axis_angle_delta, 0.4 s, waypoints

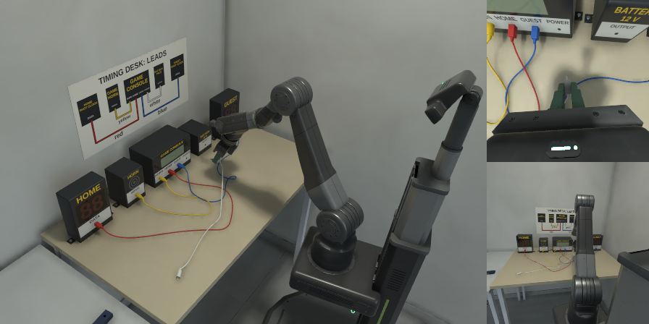R 622 -240 75, 42 0 -91, -1 -100 -1, 12. Base. Camera 11 1055 1131, 28 -75 -60, -92 -38 4

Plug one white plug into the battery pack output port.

position: 3.5 -9.3 -1.3; rotation: -0.04 -0.02 -1.00 9.8; gripper: 0.0
base: 0.0 0.0 0.0
